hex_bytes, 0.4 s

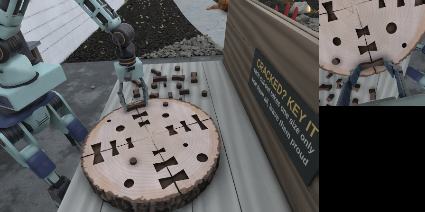R -142 480 690, 0 100 0, -93 0 -36, 79. Base. Camera 574, -5 59 80, 100 8 0

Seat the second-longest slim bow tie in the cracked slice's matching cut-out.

803804869800800800804800800800
